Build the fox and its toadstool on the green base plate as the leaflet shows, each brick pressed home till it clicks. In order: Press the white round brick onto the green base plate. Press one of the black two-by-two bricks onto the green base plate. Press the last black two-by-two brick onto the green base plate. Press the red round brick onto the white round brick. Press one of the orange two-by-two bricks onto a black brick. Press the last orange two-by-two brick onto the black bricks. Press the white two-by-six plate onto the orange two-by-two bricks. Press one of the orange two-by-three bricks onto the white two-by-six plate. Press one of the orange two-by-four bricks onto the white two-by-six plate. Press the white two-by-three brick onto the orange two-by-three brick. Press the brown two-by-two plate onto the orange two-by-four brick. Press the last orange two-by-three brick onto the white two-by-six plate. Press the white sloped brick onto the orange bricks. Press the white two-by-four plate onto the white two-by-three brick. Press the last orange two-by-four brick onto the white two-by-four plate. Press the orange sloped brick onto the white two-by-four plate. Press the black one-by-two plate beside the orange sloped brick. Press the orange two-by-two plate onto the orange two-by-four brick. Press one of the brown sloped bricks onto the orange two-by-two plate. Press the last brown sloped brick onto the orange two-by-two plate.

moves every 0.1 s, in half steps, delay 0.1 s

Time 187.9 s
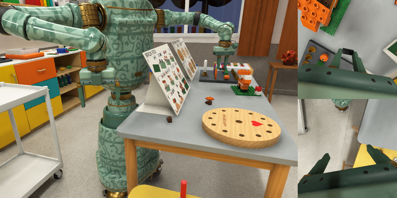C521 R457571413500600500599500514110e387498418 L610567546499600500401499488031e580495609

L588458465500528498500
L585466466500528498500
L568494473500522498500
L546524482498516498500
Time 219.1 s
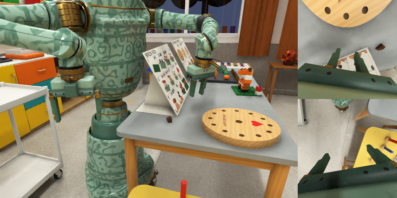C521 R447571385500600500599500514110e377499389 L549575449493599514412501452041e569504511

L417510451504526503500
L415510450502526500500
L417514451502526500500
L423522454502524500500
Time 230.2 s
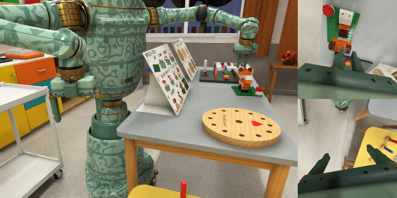C521 R447571385500600500599500514110e377499389 L629561529503598520401500517024e575489565

L452428510500500500540
L433428510500500502517
L425438513
L429448512
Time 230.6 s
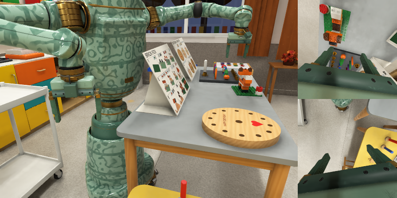C521 R447571385500600500599500514110e377499389 L620548530504598519402500518081e571484574

L439456510
L460472507
L479486504502498500500
hold
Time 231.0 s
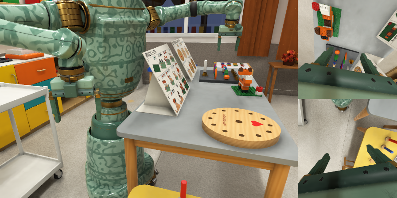C521 R447571385500600500599500514110e377499389 L607539532503598519402500517081e567482583

hold
hold
hold
hold
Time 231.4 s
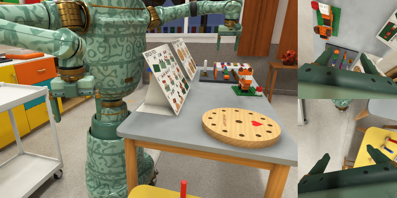C521 R447571385500600500599500514110e377499389 L606539532503598520401500517081e567482583

L498498500
hold
hold
hold
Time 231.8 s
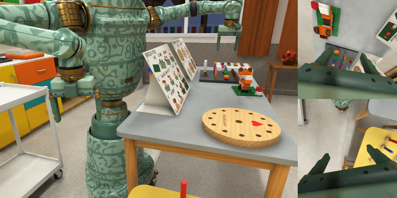C521 R447571385500600500599500514110e377499389 L606539532503598520401500517081e567482583

hold
hold
hold
hold
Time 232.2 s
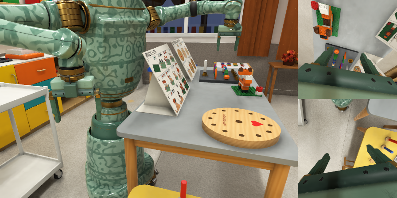C521 R447571385500600500599500514110e377499389 L606539532503598520401500517081e567482583

done
